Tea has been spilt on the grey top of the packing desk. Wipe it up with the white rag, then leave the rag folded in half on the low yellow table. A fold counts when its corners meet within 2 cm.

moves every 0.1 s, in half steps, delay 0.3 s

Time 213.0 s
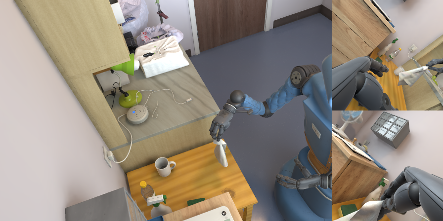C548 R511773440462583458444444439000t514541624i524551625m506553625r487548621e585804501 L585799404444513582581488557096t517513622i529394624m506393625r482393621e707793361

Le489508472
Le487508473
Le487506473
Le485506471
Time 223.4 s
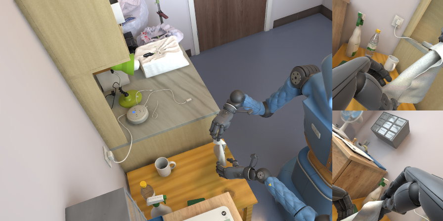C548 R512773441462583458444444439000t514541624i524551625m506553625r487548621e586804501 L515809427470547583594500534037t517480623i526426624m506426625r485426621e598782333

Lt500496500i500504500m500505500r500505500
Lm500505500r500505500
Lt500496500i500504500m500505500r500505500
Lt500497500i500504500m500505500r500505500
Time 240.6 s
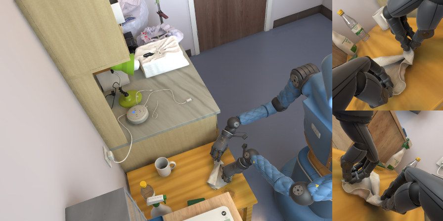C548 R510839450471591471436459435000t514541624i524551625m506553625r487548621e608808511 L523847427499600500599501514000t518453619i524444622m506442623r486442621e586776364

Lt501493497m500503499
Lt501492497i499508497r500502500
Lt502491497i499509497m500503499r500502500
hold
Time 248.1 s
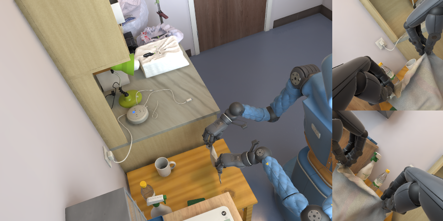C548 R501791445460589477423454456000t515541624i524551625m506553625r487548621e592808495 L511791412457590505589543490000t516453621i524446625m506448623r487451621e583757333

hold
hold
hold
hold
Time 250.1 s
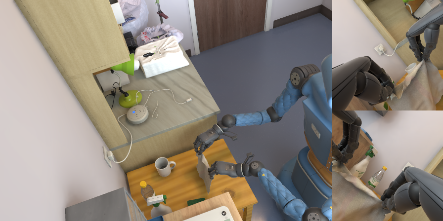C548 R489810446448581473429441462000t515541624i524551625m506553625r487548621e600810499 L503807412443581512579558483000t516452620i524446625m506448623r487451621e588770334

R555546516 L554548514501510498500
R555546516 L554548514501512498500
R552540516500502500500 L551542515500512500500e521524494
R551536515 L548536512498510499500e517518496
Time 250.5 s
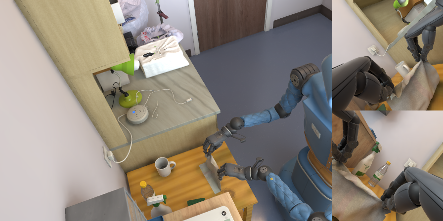C548 R501821450447581473428441463000t515541624i524551625m506553625r487548621e614811502 L514819416444581516578558477000t516452620i524445625m506448623r487451621e594778332

R548532515 L546534511498510499500e518518494
R546528514 L548532512501512498500e520518496
R548526512501502498500 L548530512501514498500e518516494
R549524513 L548528512498514499500e518514494
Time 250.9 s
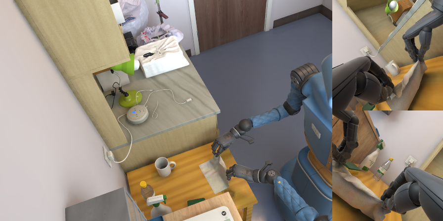C548 R512831453447581474428441464000t515541624i524551625m506553625r487548621e627810506 L525829419447582521576557470000t516452620i524445625m506448623r487451621e599783331

R549522513 L548526512498512499500e517514496
R549520513501500498500 L546526514500514500500e517512496
R543518511 L541522511500512500500
R533514510500502500500 L533516507500510500500
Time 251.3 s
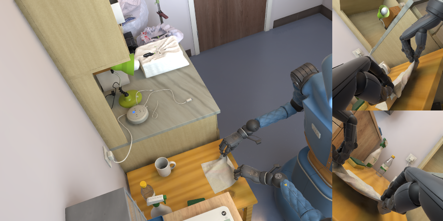C548 R523837456447581475427442464000t515541624i524551625m506553625r487548621e637808509 L536836422450582526573557462000t516452620i524445625m506448623r487451621e603786330

R519506506 L520508504
R507500501
hold
hold
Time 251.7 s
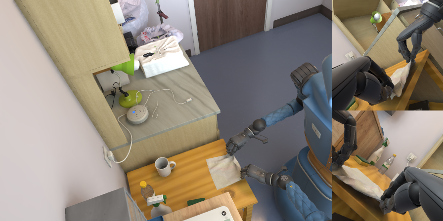C548 R531841459448582475427442465000t515541624i524551625m506553625r487548621e643805511 L544841424452583530570556456000t516452620i524445625m506448623r487451621e606788329

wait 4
R491488498500502497500 L487482497498506499500
R480478496501504496500 L471468494497512497500
R474470493502504494500 L462462489498514496500m500503499
R474470493502504494500 L462462489498516496500e459444486
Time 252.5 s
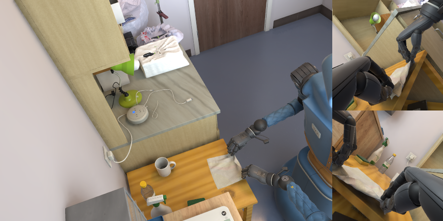C548 R531841459448582476426442465000t515541624i524551625m506553625r487548621e643806510 L544841424453583530570556456000t516452620i524445625m506448623r487451621e605787328

R470472492502506494500e469516471 L458462488495518496500e457440489
R468478491502506494500e463516476 L454468486495518496500e461446496
R465486491502506494500e458514482 L452484488495518496500
R465496491502508494500e455510488 L452496488495518496500
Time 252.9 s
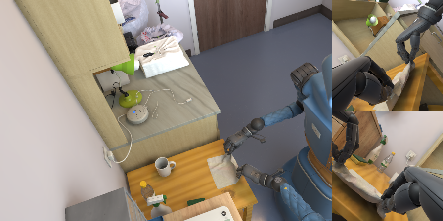C548 R525836457451584478423446466000t515541624i524551625m506553625r487548621e638809503 L535833422458585534565553446000t516452620i524445625m506449623r487451621e597775325

R474504493502506494500e465506491 L464504490498512496500
Re483504496 L484504494r500498500
hold
L503496500499500502500r500498500
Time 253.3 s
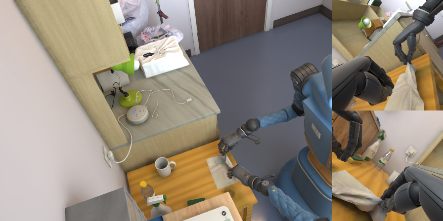C548 R517834456454587483418451470000t515541624i524551625m506553625r487548621e630811500 L525831419466587536559549436000t517452620i524445625m506448624r487451621e591768327

Lt502493498i499509497m500502499
Lt501501500i500504499m500499500
Lt500506502i500502500m500498501
R503496500 L500508503498496499500t500505501
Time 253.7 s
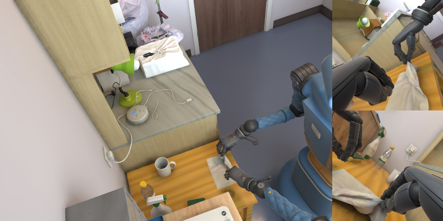C548 R517834456455587483418451470000t515541624i524551625m506553625r487548621e630811500 L524831419467587536559549436000t517452620i524445625m506448624r487449621e591768327

R504496501499498502500e497498513 L496524507497490497500
R507498501500498503500e496496523 L492534509497488497500t500502500
R509498502500498503500e497494521 L494538510497486497500
R510498503499498504500e503494518 L499538510497484497500
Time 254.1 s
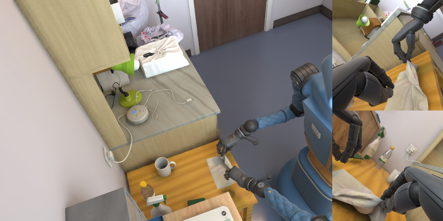C548 R517834456454587482418451469000t515541624i524551625m506553625r487548621e630811502 L523834420466588534562548437000t516457622i524446625m506447625r487449621e590769329

R513498503499498504500 L505536512497484497500t500499500m500501500
R519502503497496503500 L518528510498486499500t501491497i500506497m500503498
R523506504497496503500 L531518510502488501500t502484494i499510496m500505498
R525506505499496504500 L539508507502488504500t502488496i499508497m500504498
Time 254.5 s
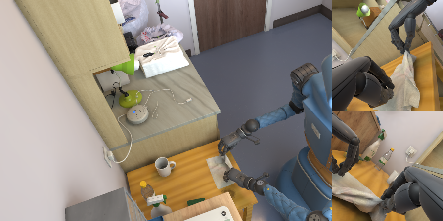C548 R519835456452586482420449468000t515541624i524551625m506553625r487548621e631810506 L523843422465589528570545444000t516458622i524446625m506447625r487449621e591775335

R523508504 L542502507502490504500t502496499i500504499m500502500r500502500e521524494
R522508505500498503500 L542498507503492505500t503489496i499509496m500504498r500503500e522520493
R522508505497498503500 L543496505505494507500t503485494i499511495m500505497
R523506504497496503500 L543494502505494507500
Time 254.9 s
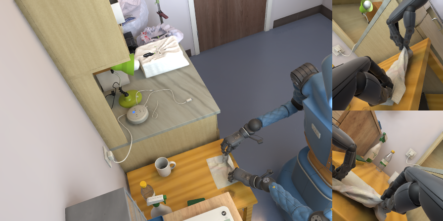C548 R524837457451585479422447467000t515541624i524551625m506553625r487548621e636808510 L530846424461589526573546450000t516455621i524447625m506447624r487449621e596782335

R520506504500496503500 L541492501505494507500
R517506504500498503500 L540486500505494510500
R514504502499498502500 L535480496508496512500e529518485
R510500501499498502500 L529476494508496512500e524512484
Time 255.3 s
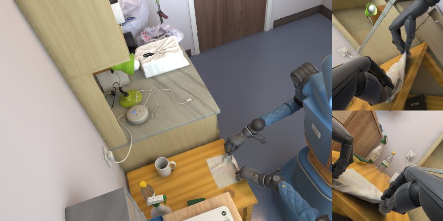C548 R528839458449583477424444465000t515541624i524551625m506553625r487548621e639806513 L539845425456586527573552456000t516454621i524447624m506448624r487452621e603787333

R507500504499498502500 L523478491506498511500
R506500502499498502500 L515484495503500508500
L507492498502500504500r500497500
hold
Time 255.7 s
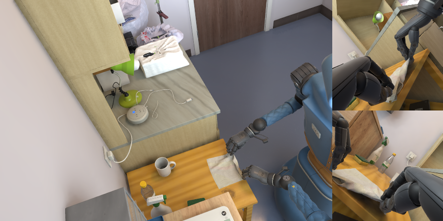C548 R531840459449582476426443465000t515541624i524551625m506553625r487548621e641804515 L545841424448580530570560461000t516454621i524447624m506448624r487452621e609790329

hold
L476498500497500495500t503490496i499508496m500504498
L452498501493500486500t502499500i500503499m500501500
L442498500492500485500t501504501i500501500m500499500e447464518
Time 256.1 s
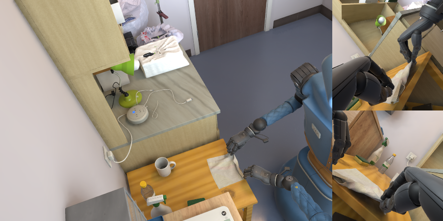C548 R531840459449582475426443465000t515541624i524551625m506553625r487548621e641804515 L546840423446579530569562461000t516454621i524447624m506448624r487449621e610791329

L445500500492500485500i500501500
L461512503492500488500t500502500
L482524506495500493500m500501500
L505524507498500496500m500501500
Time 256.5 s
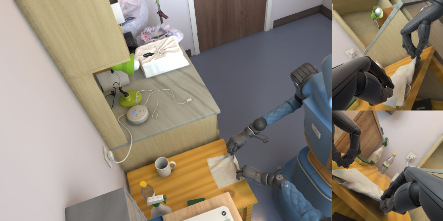C548 R531840459449582475426443464000t515541624i524551625m506553625r487548621e641804515 L534841423455586526575552458000t516457622i524446625m506447624r487449621e600784332

L522516508500500500500
L533508507500500503500
L539502507502500504500t501499500r500502500e517516496
L543502508503500505500t502493498i500505498m500503499r500503500e518516497
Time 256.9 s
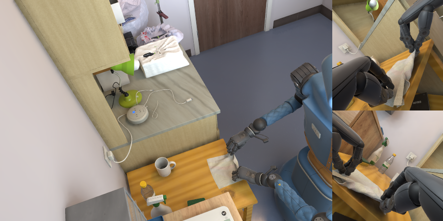C548 R531840459449582475426443465000t515541624i524551625m506553625r487548621e641804515 L534846425458588524576548457000t516458622i524446625m506447624r487449621e600786336

L542500510503500505500t503486495i499510496m500505498
L542500510503500505500t503484494i499512495m500506497
L543500505505500507500i499511495m500505497
L545498494508500512500
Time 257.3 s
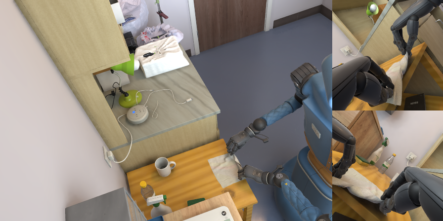C548 R531840459449582475426443465000t515541624i524551625m506553625r487548621e641804515 L543847427455586525575552458000t516456621i524447625m506448624r487451621e604789335

L547498485510500519500e544522480
L541498483510500519500r500497500e540518481
L531498485508500515500
L516498490t503489495i499509496m500504498
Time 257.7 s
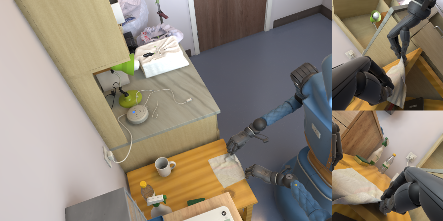C548 R531840459449582475426443464000t515541624i524551625m506553625r487548621e641804515 L552847426447580529569561461000t516454621i524447624m506448624r487452621e612795332

L505498497t502497499i500504499m500501500
L501498498502500501500t501504500i500501500m500499500
Li500501500
Lt500502500i500501500
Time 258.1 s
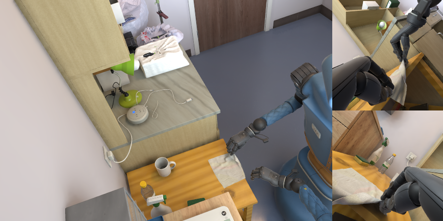C548 R531840459449582475426443464000t515541624i524551625m506553625r487548621e641804515 L556846424442575532565566463000t516455621i524447624m506447624r487449621e617796330

Lm500501500
hold
hold
L500498500502500501500t500507502i501494501m500493501r499493501
L500500497502500504500t500522503i502482502m500484502r498481502
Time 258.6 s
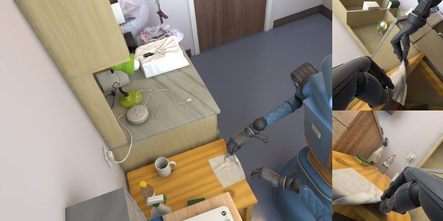C548 R531840459449582475426443464000t515541624i524551625m506553625r487548621e641804515 L556847424442574533565567464000t516458622i524447625m506447624r487449621e617797330

L498500496502500507500t501532502i503473501m500474501r497471501
L497500495503502508500t501527500i502474499m500473499
L495502493506502508500r499487499
L495504493506500508500m500491499r499491498
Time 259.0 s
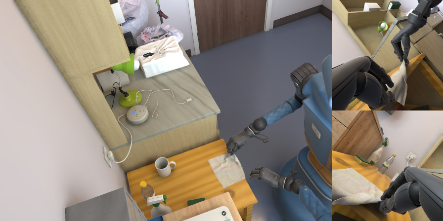C548 R531840459449582475426443465000t515541624i524551625m506553625r487548621e641804515 L555847424440572534563569465028t516476625i525431627m506432626r486432623e618797330

L495504493505500510500
L497504495505500510500
L497504492506500511500
L497504492506500511500
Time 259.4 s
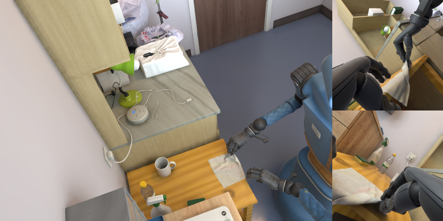C548 R531840459449582475426443465000t515541624i524551625m506553625r487548621e641804515 L554848422435567537558575467061t517492624i527415625m506414624r484415621e619798330

L494504492506500511500
L494504495506500511500
L495506493505502510500
L495506493505502510500
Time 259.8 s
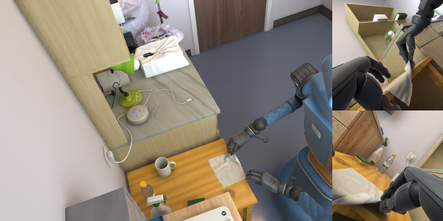C548 R531840459449582475426443465000t515541624i524551625m506553625r487548621e641804515 L552849421430559540552581471061t517492624i527415625m506414625r484414621e619799332

L494504492506500511500
L495506493505500510500
L497508495503500508500
L497506495503500508500
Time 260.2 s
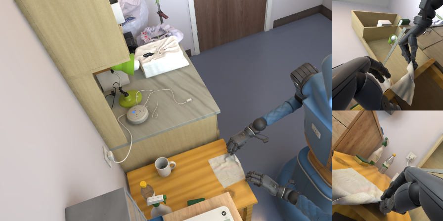C548 R531840459449582475426443464000t515541624i524551625m506553625r487548621e641804515 L551851419426552543545586474061t517492624i527415625m506414625r484414621e618800335

L498506496505500507500
L498506496503500505500
hold
hold
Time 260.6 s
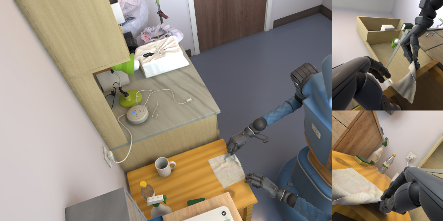C548 R531840459449582475426443465000t515541624i524551625m506553625r487548621e641804515 L550852418423546545539589477061t517492624i527415625m506414625r484414621e618801338

hold
L485498508502498504500
L467498517505496507500
L463498521505496507500
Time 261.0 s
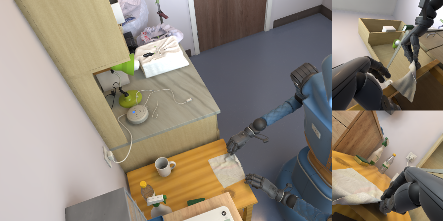C548 R531840459449582475426443465000t515541624i524551625m506553625r487548621e641804515 L550853418423544545538590477061t517492624i527415625m506414625r484414621e618801339

L465498520503496505500
L470496516503496505500
L476496516502498504500
L479496516
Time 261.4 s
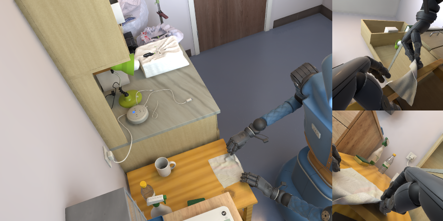C548 R531840459449582475426443464000t515541624i524551625m506553625r487548621e641804515 L542853422420539545534592481061t517492624i527415625m506414625r484414621e615802350

L480496514
L480496511
L481496513
hold
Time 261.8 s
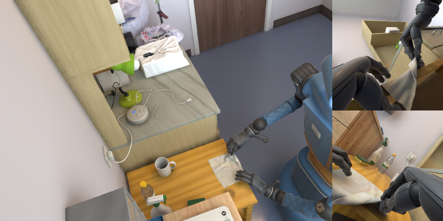C548 R531840459449582475426443465000t515541624i524551625m506553625r487548621e641804515 L536853426418537544533593482061t517492624i527415625m506414625r484414621e612802357

L499498502
hold
hold
L503496500
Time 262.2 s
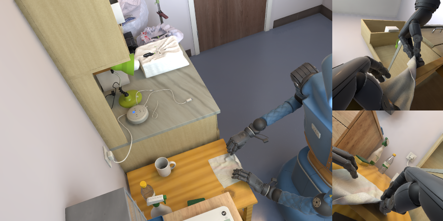C548 R531840459449582475426443465000t515541624i524551625m506553625r487548621e641804515 L533853427418538544533593482061t517492624i527415625m506414625r484414621e611801361

hold
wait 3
L513496506t500493500i500505500m500506500r501506500
L524494512t500488500i499510500m500511500r501512500
L529494512t500487500i499511500m500512500r501512500
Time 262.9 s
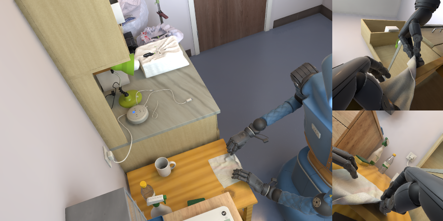C548 R531840459449582475426443465000t515541624i524551625m506553625r487548621e641804515 L534853427419538544533593482061t517492624i527415625m506414625r484414621e611802361

L531494510t500489500i499512500m500512500r501512500
L532492512t500491500m500510500r501510500
L532490512t500493500i499506500m500505500r500504500
L530488508498498499500t500498500i500505500m500504500r500504500
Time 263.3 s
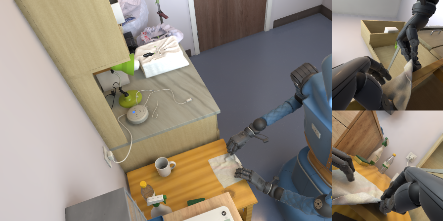C548 R531840459449582475426443465000t515541624i524551625m506553625r487548621e641804515 L538852430418538544533593482039t517481624i526425625m506425625r485425621e614803358

L527484502t500501500i500502500m500501500r500503500
L523482501500498497500t500496499i500505499m500503500r501507500
L521482503498498496500t500498500i500501500m500501500r500501500
L517484502498498496500t500496499i500504499m500501499r500503500
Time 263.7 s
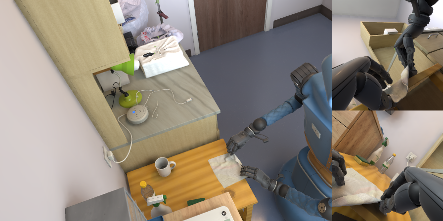C548 R531840459449582475426443465000t515541624i524551625m506553625r487548621e641804515 L545851432418538543534592482025t517474624i525433625m506433625r486432621e617804354

L513484500498498496500t500500501i500499500m500499500r500497500
L508488499498498496500
L506492500498498496500t500501500
hold
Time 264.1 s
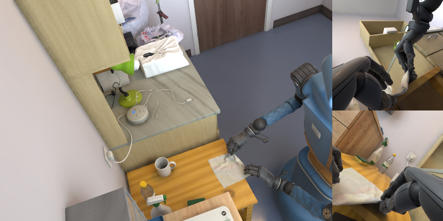C548 R531840459449582475426443465000t515541624i524551625m506553625r487548621e641804515 L549848432419542541537591481020t517472623i525436624m506435624r486436621e619804349

hold
hold
hold
L503498500t500496500i500505500m500505500r500505500
